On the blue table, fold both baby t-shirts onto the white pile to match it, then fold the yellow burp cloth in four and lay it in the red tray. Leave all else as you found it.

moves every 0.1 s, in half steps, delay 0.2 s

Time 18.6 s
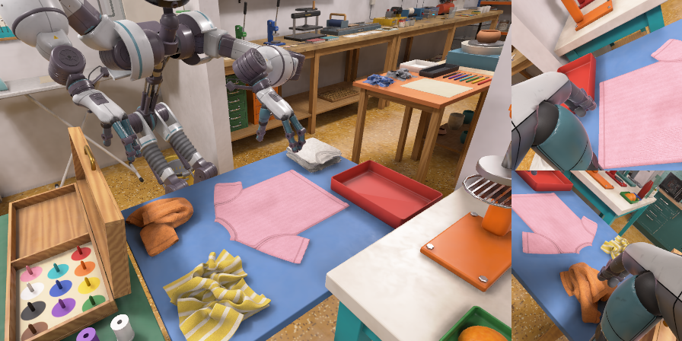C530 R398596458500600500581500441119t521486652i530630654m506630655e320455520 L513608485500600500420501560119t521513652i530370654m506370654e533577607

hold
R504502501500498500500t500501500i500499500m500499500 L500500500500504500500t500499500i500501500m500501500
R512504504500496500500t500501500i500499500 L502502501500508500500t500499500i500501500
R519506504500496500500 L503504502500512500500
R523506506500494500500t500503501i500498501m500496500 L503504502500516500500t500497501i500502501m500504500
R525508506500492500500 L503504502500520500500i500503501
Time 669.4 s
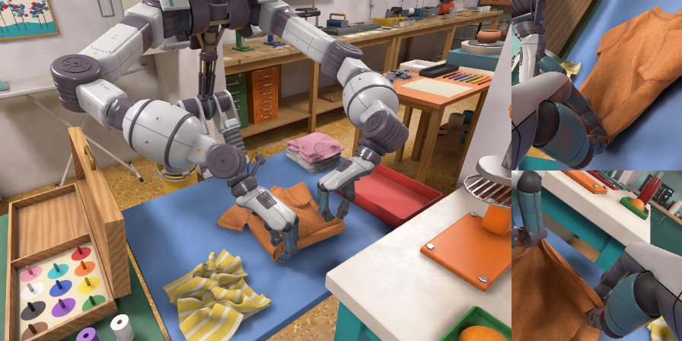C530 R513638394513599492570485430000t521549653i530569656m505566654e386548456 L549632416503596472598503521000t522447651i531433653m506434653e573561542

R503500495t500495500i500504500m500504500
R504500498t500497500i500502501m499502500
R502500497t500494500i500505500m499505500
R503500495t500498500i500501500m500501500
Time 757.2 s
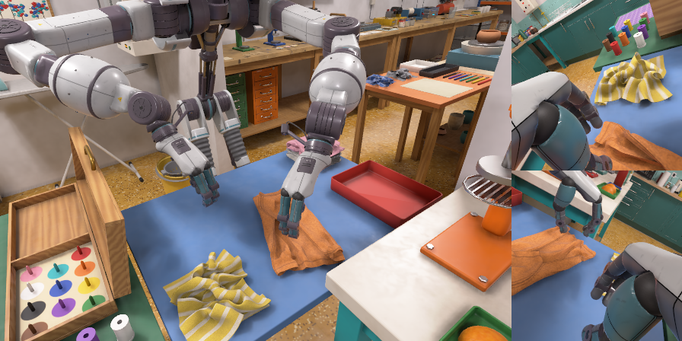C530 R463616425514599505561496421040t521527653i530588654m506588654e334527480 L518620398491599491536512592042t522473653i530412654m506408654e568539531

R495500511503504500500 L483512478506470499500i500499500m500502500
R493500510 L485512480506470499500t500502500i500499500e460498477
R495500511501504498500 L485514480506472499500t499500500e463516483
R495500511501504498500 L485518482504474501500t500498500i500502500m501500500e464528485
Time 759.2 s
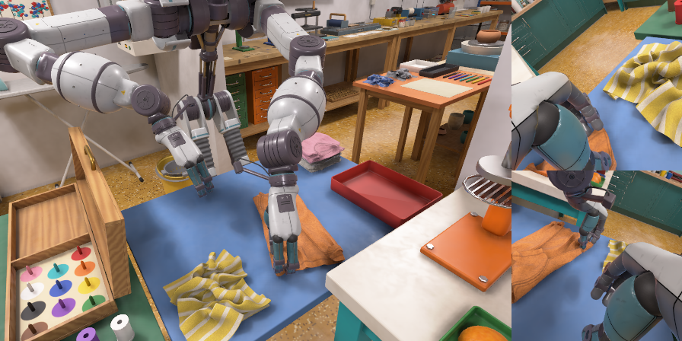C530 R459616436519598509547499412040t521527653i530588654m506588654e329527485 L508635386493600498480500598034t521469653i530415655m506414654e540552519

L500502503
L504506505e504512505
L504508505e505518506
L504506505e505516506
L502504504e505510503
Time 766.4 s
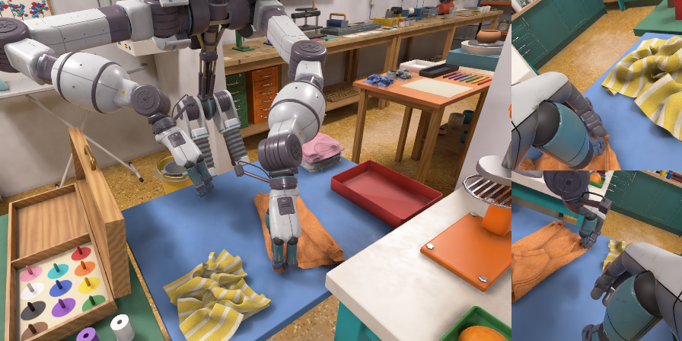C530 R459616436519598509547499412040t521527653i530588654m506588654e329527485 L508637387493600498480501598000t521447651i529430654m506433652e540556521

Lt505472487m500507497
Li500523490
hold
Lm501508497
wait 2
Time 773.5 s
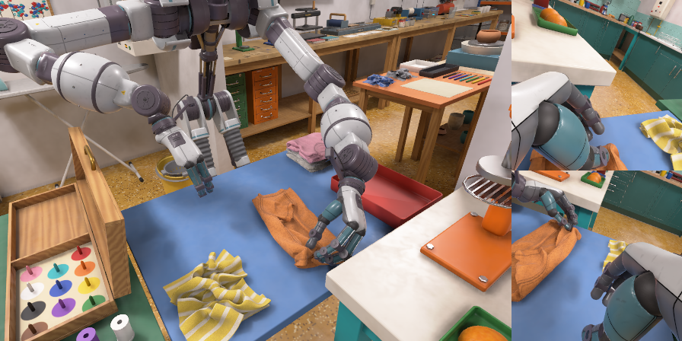C530 R459616436519598509547499412040t521527653i530588654m506588654e329527485 L532631388428561467460503592021t521463653i529421655m506421655e560581543

hold
Lt500501500
L500498500
L506490502
L512480504t500499500
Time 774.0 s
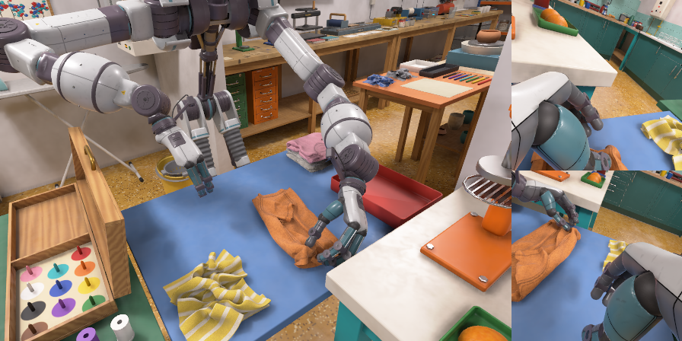C530 R459616436519598509547499412040t521527653i530588654m506588654e329527485 L532631388428561467460503592036t521470653i530414655m506414655e559581543

L519472508
L519468511
L520466514501502496500
L522468518503504492500
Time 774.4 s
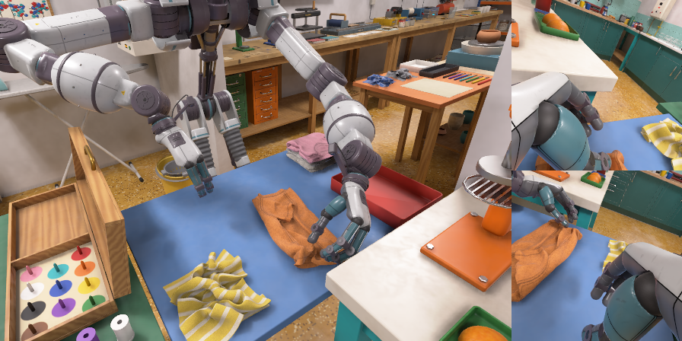C530 R459616436519598509547499412040t521527653i530588654m506588654e329527485 L534628388429561466460503591035t521470653i530414655m506414655e563580544

L520466524505506489500e546466515
L519464533507510483500t500501500e553458518
L515462545508512481500e558456526
L512466555509512480500i500499500m500499500
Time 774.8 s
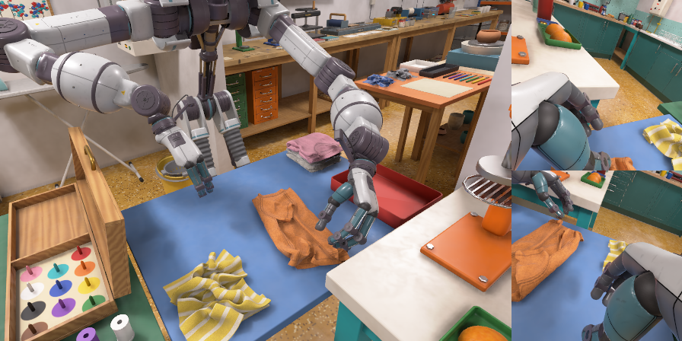C530 R459616436519598509547499412040t521527653i530588654m506588654e329527485 L539620393431566469462503592035t521470653i530414655m506414655e571575548

L508468562511512478500
L503472566511512478500t500501500
L500482566509512480500
L498490565508512481500
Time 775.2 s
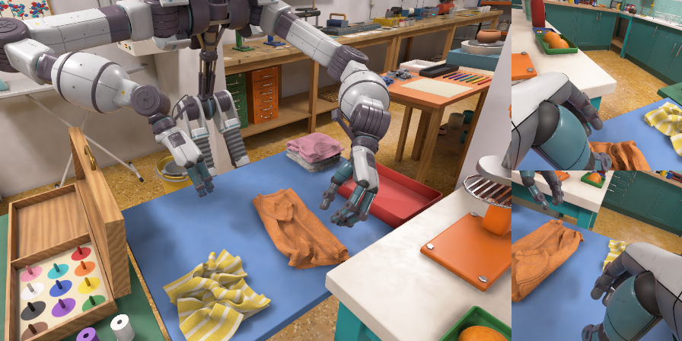C530 R459616436519598509547499412040t521527653i530588654m506588654e329527485 L542613404440577478469503595037t521470653i530413655m506413655e584566554

L498494562506512485500
L498496562505508486500e537480538
L497500564504508488500e536484543
L494498564501508488500e533488543
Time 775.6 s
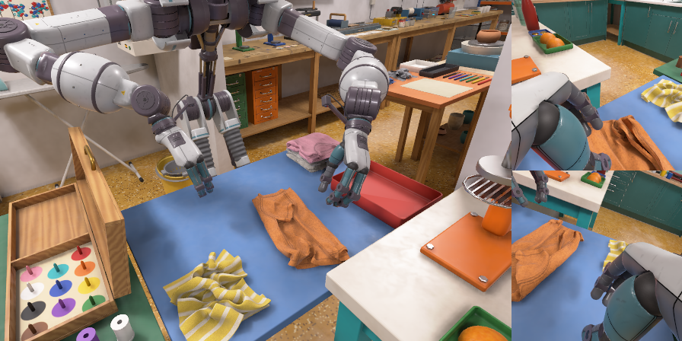C530 R459616436519598509547499412040t521527653i530588654m506588654e329527485 L542611418451586486477502597038t521471653i530413655m506413655e593561563

L491498562500506490500e529492542
L490496559500506490500
L488500558501506491500
L490500556501506491500
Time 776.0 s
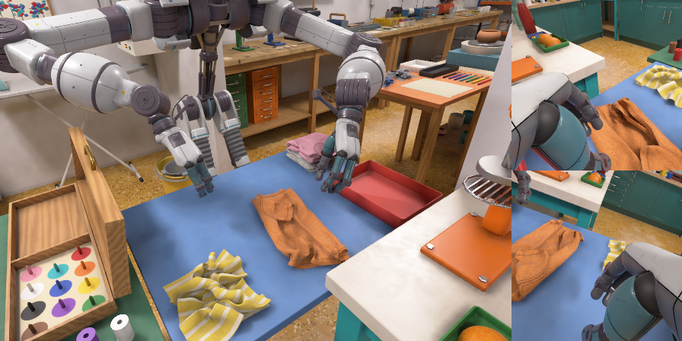C530 R459616436519598509547499412040t521527653i530588654m506588654e329527485 L541611432458590488481504598038t521471653i530413655m506413655e600558572

L486500554501506491500
L487500550501504491500
L485500546502504494500e514492525
L486500541502504494500e512490521
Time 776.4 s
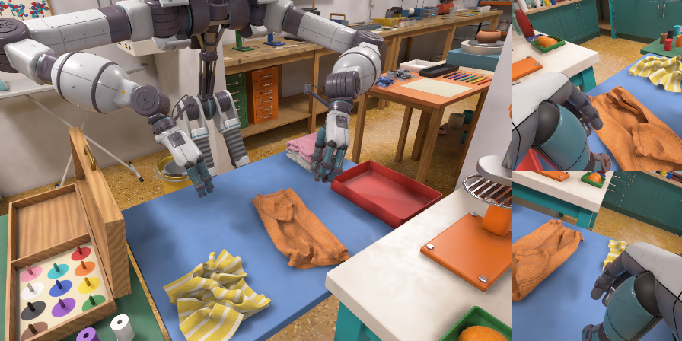C530 R459616436519598509547499412040t521527653i530588654m506588654e329527485 L539611444464593490485505599038t521471653i530413655m506413655e605558580

L489498534502504494500
L490500527501504496500
L493502517
L498502506
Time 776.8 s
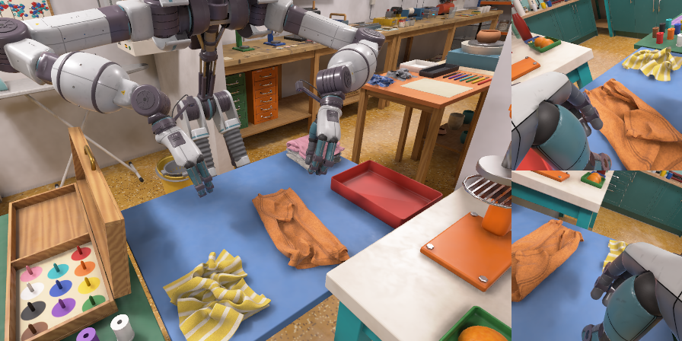C530 R459616436519598509547499412040t521527653i530588654m506588654e329527485 L537611453469595491488506599038t521471653i530413655m506413655e607557585

hold
hold
R512500504498500499500 L497500500500498500500
R527500507 L494502501498498499500
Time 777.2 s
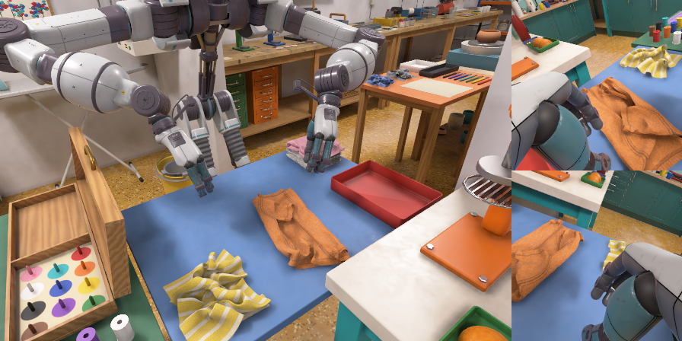C530 R459616436519598509547499412040t521527653i530588654m506588654e329527485 L536611455470595491489506599038t521471653i530413655m506413655e608557586

R539500510498500499500 L490504500498498499500
R545502510497498498500t500501500 L490506500498498496500
R551504511498498496500 L488510499498496496500
R552506512498500496500i500499500m500499500 L484512498497496498500
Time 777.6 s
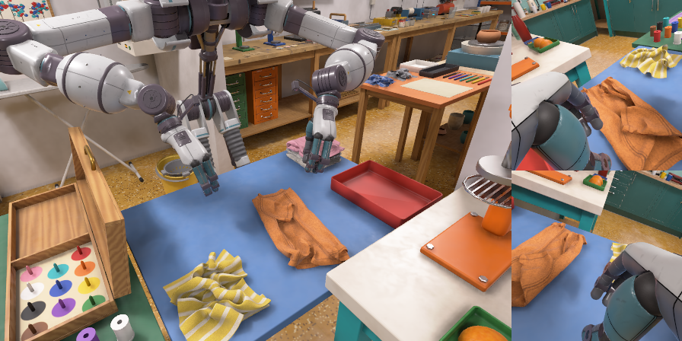C530 R464616437520598508547498412040t521527653i530588654m506588654e332528482 L535611455471595490488506599038t521471653i530413655m506413655e607558586

R554506514496500495500 L481516499495496497500
R555506512496498495500t500501500 L481518499496496495500
R554508511495498497500e540514472 L480520501496496495500
R554508511495500497500e542514471 L478520499495496497500
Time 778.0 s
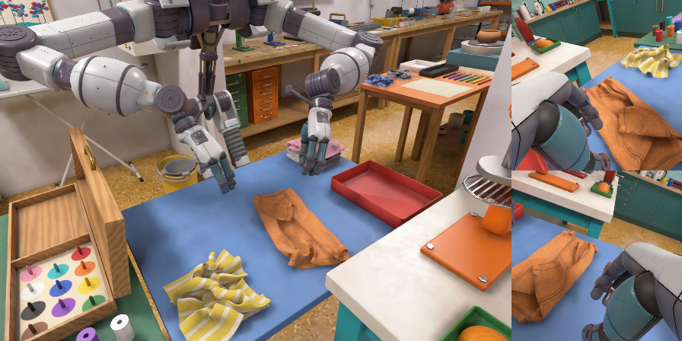C530 R476617440523597507548495412038t521528653i530587654m506587654e339532476 L532614455473595487485509598038t521471653i530413655m506413655e606561586

R551514511496500495500e540518474 L478526499497494498500
R546520511498502496500 L478528499498494499500e485522490
R540528509498504496500 L478528497500494500500
R537534509 L478532497500494500500
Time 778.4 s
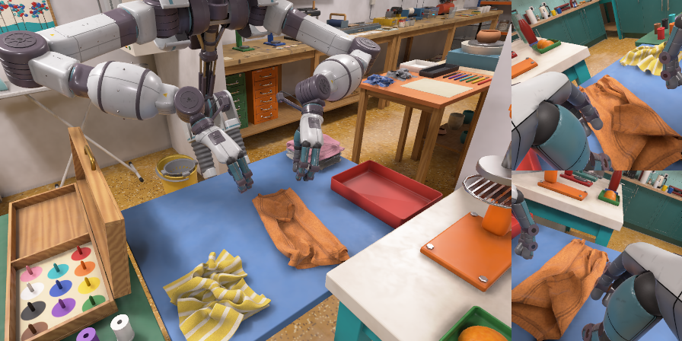C530 R487619443526597504549491413037t521529653i530587654m506587654e348535470 L527619455476596484482512598038t521471653i530413655m506413655e603567584

R531544507498502499500 L477536498500494500500
R528540505498504499500 L481530496500496500500
R521534505498504499500 L484528498500496500500
R517528504 L486522500500496500500
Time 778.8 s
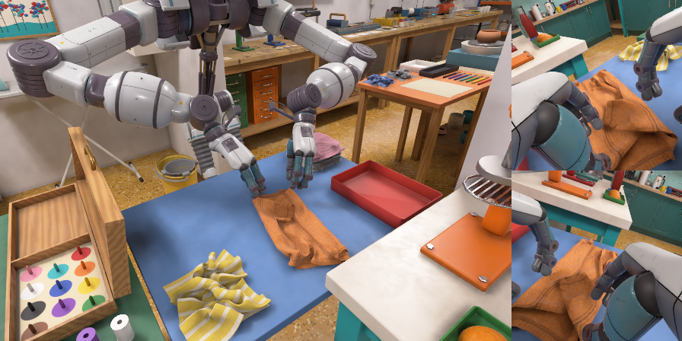C530 R495626444528596503547489412037t521529653i530587654m506587654e356541466 L523625454477596483478512597038t521471653i530413655m506413655e599572582

R509516501 L490512500
R502506501498500499500
hold
hold
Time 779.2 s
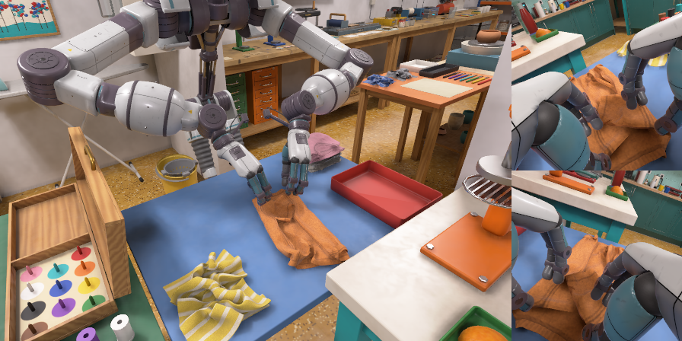C530 R499632445528596502545489412037t521529653i530587654m506587654e361545465 L520630454477596483475512596038t521471653i530413655m506413655e596576581

hold
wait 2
L503502500
hold
L500500500
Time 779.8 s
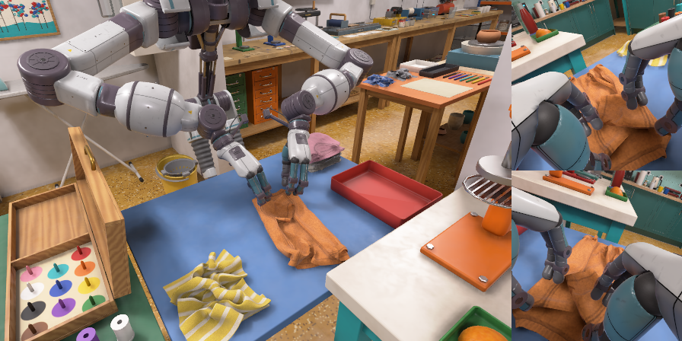C530 R499632445528596501545488412037t521529653i530587654m506587654e360546465 L520630454477596482475512596038t521471653i530413655m506413655e596576581

hold
hold
R500506500 L500504503
R500510500 L500510503
R500514500 L501514506e502502504
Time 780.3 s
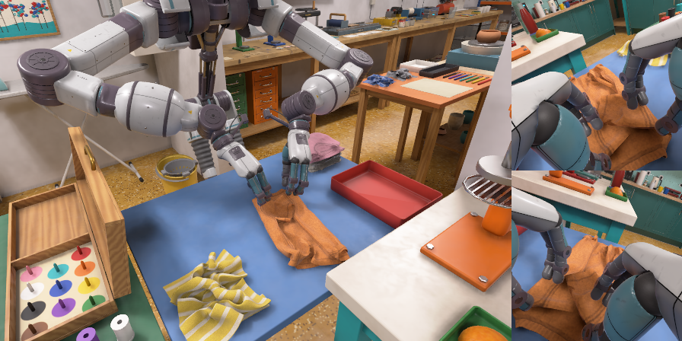C530 R499632445529596501545488412037t521529653i530587654m506587654e360546465 L520630454477596482475512596038t521471653i530413655m506413655e596576581

R500516500501500498500 L501514506e502502504
R500516500 L501514506498500499500e501504506
R500512500 L499512504e499504504
Le498502503
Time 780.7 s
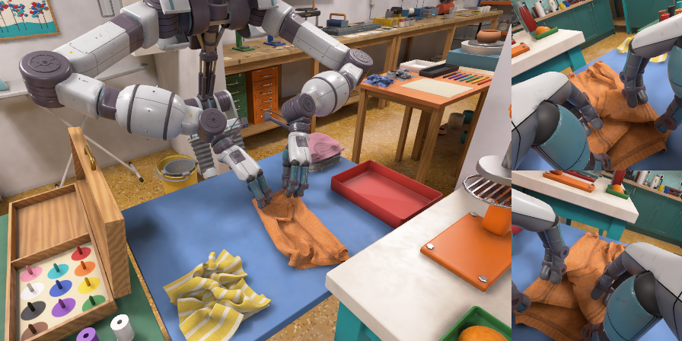C530 R499635445529596502545488412037t521529653i530587654m506587654e361547465 L520633455477596482475512596038t521471653i530413655m506413655e597577582

hold
R500500500 L500500500
hold
hold
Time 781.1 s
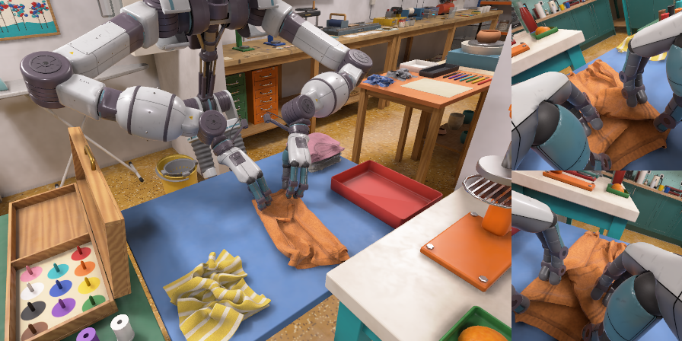C530 R499636445529596502545488412037t521529653i530587654m506587654e361548465 L520634455478596482475513596038t521471653i530413655m506413655e596577583

hold
R500502500 L500502500
R500504500
R502506501 L498504499
R503506500
R503506500 L500504500
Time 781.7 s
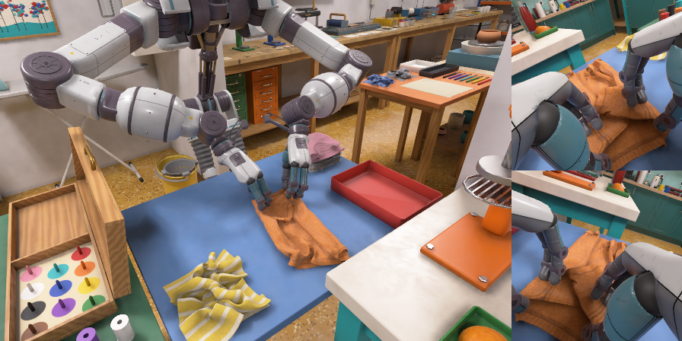C530 R499637445529596502545488412037t521529653i530587654m506587654e361548465 L520634455478596482475512596038t521471653i530413655m506413655e596577583

R503506500 L500504500
R502506501
R500506500 L498502499
R500508500
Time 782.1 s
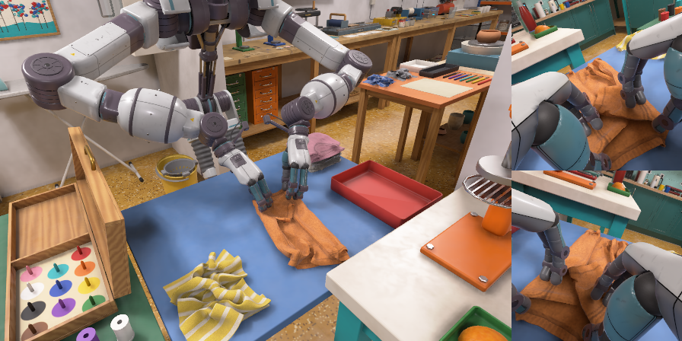C530 R500638445529596502545488412037t521529653i530587654m506587654e362549465 L520635455478596482475512596038t521471653i530413655m506413655e596578583

L498504499
L501504498
L501504498
L501502498
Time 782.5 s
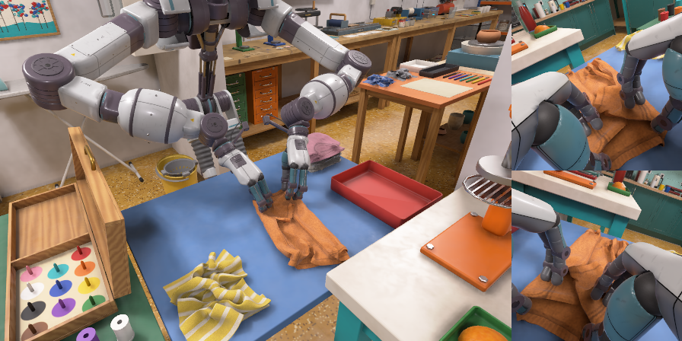C530 R500638445529596502545488412037t522530653i530587654m506587654e362549465 L520636455478596482475513596038t521471653i530413655m506413655e596578583

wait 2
R501506498t500502500i500498500m500498500 L500502497t500497500i500503500m500501500
R502506497t500509498i500495499m500497499 L501504496t501490498i500507499m500503499
R503506495t501521495i500488497m500493498 L502504494t502480495i500513497m500507498
R503506495t503532490i500481495m500489497 L502504494t503470491i500519494m500511497
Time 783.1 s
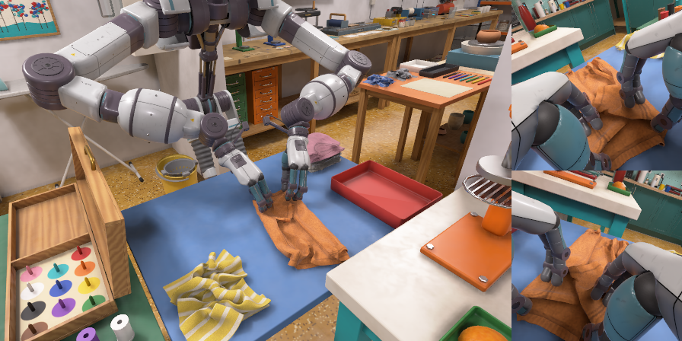C530 R500638445529596502545488412036t522530653i530587654m506587654e362549465 L520636455478596482475512596037t521471653i530414655m506413655e596578583

R503504495t503529490i500482495m500489497 L500502493t503472490i500518494m500511497
R504504498i499486496m500491498 L501502496t502481493i500513496m501509498
R504504498t502514494i499487496m500492498 L501502496t501484494i500513496m501507498
R502504497t501513495i499488496m500494499 L502504494t501487495i499512496m500504499
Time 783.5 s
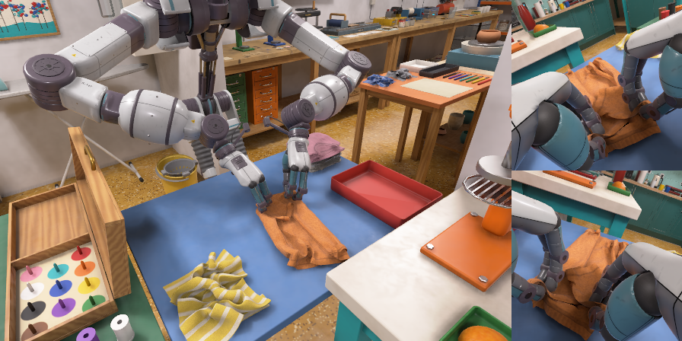C530 R500639444529596502545488412000t523554647i530573651m506577652e363549465 L520637454478596482475512596001t524448648i530428651m506423652e595579582

R502504497t502515494i500486495m501493499 L502504494t501486495i499513496m500504500
R503506495t502513495i500487496 L502504494t500489496i499512496
R503506495t502516494i500484495m501493499 L502504494t501487495i500514496m500503500
R503506495 L502504494t501488496i500513496m500503500
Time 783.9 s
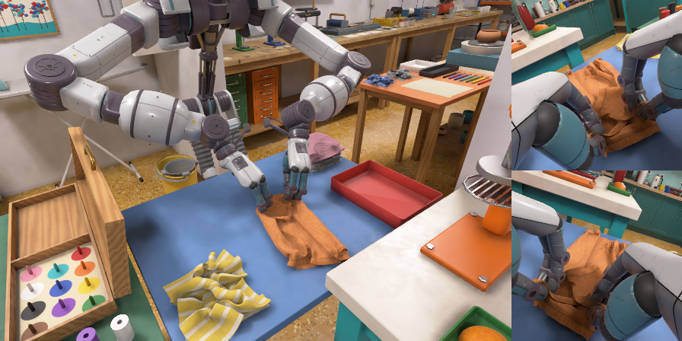C530 R501639444529596501545488412000t523555648i529573652m506574652e363549465 L520637453478596482475513596000t523447648i529428652m506429651e595579581

R503506495t502520492i500482493m500492498 L502506494t502482493i500517494m500504499
R505508493t502521491 L500506493m500504499
R503506492i499481492m500492497 L500506493t502478490i499520492m500505499
R502506494t502522490 L502504494t502477490m500505499
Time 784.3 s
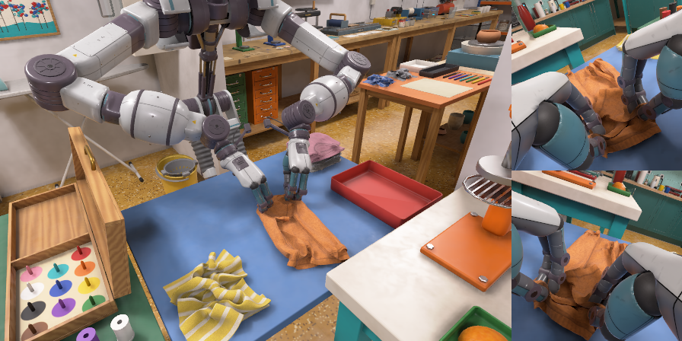C530 R501639443529596501545487412000t523554649i530572653m506571652e364550465 L520637452478596482475513596000t524447649i530429653m506432651e594579581

R503506492m500493498 L502506494t502476489i499521491
R503506492i499480492 L503506492m500505498
L502506494t502475489i500522491
Rt503523490m501493498
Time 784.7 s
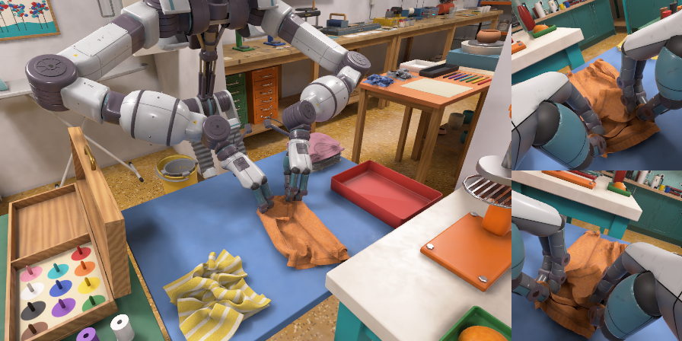C530 R502639442529596501545488412000t523554649i530572653m506570652e364550464 L521637451478596482475513596000t523447650i529429654m506433651e594579580

Ri500479492 Lm501505498
Rm501493497 Lt502475488i499523490m501506498
Rt503524489m500492497
Ri499479491 Lt502474488
hold
Ri499478491m501492497
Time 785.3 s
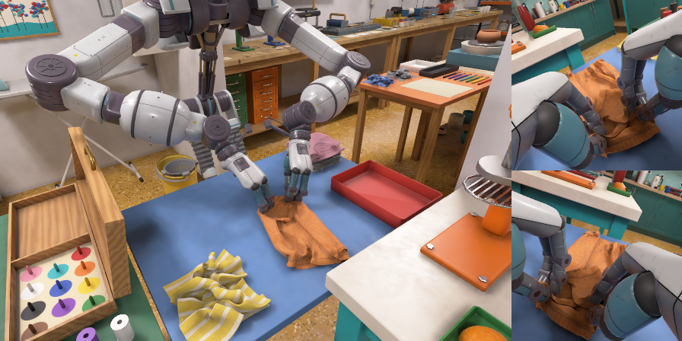C530 R502639442529596501545488412000t523554650i530572654m506569652e364550464 L521637450478596482475513596000t524447650i532430654m506434651e594579580

R500508497
hold
R501504496m501492497 L500504497
R501496496 L501496496502502501500
R503488492504500501500t503526488 L503486492
R504478491m500491496 L504478491504500501500i497523490m500507497
R504470488502500501500 L504472491504500501500
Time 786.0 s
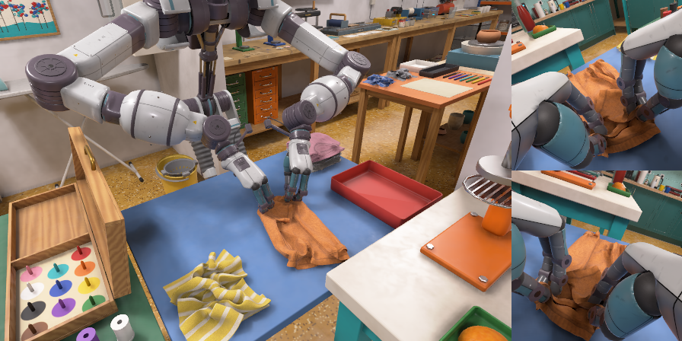C530 R502638441529596501545488412000t523553650i530571654m506569653e364549464 L521636450477596482476512596000t524446650i532429654m506434652e594578580

R502468490503500502500i499478490 L504468488503502502500
R505468486i499477490 L506468485503502502500t502474487
R507468483506498502500m501491496 L508468481506502502500
R508470479508498503500e507472490 L509468477508502503500e504464473
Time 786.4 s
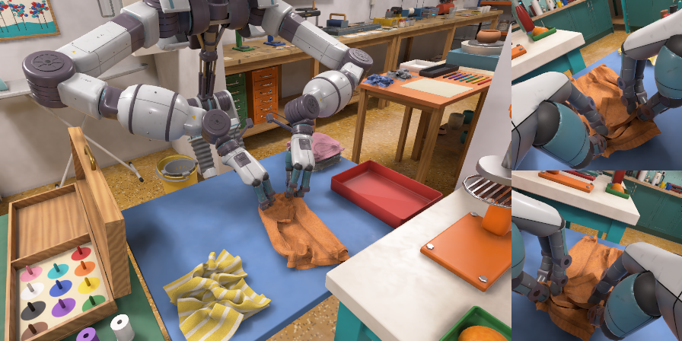C530 R503634439528596503545490411000t523554650i530572654m505569653e364546463 L522631448477596484476510597000t524446650i534431654m506434652e595574577

R510466473508498503500t502526488e511468488 L510468473508502503500e504462471
R512470469509496504500m501491496 L512470469509502504500
R513472468510496502500 L513472468509504504500
R513476465510496502500 L514476466509504504500
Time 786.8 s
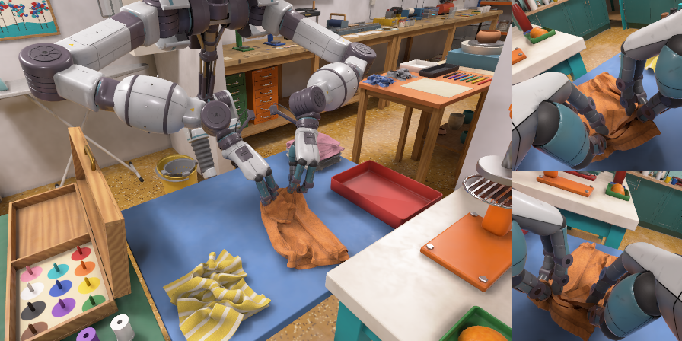C530 R504626434526596508546495411000t524554650i533571654m506568653e366541462 L523624443475596489478505597000t524446650i534431654m506435652e596568572

R513482465509498504500 L513482465509502501500
R513486465508498503500 L511488466508502503500
R513490468506498502500 L514488466508502503500
R510492468506498502500e521486491 L513492468506502502500
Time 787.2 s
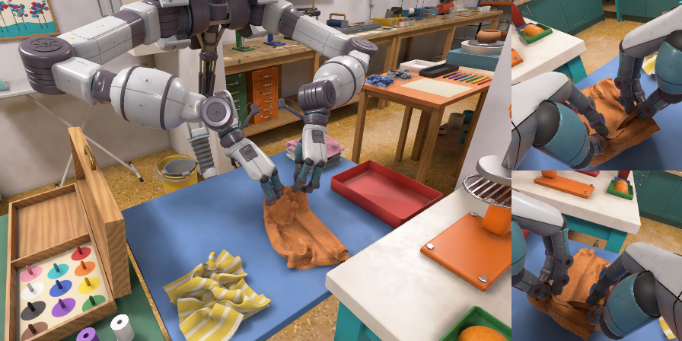C530 R507620427524596516548503413000t524554650i533571654m506568653e370537459 L526619437472596497480497598000t524446650i534431654m506435652e594562565

R511492471505498503500 L509494470504502501500
R510496473505498503500 L511496474504500501500
R509498477 L509498477503500502500
R506498485503500500500 L506500485502500501500e495490487
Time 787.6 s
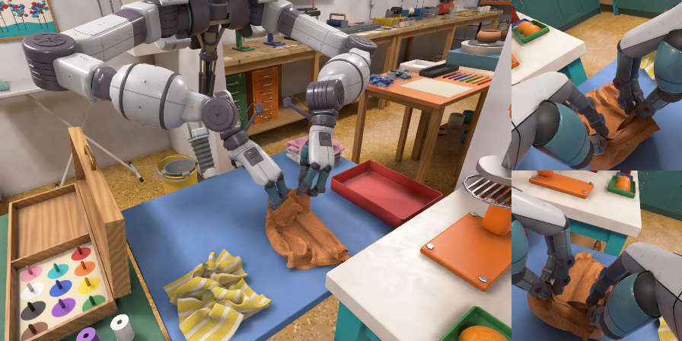C530 R509619421521595521550508414000t524554650i533571654m506568653e374534457 L528617430470595502482492598000t524446650i534431654m506435652e591559559

L502502494
R500500500
R500500500
hold
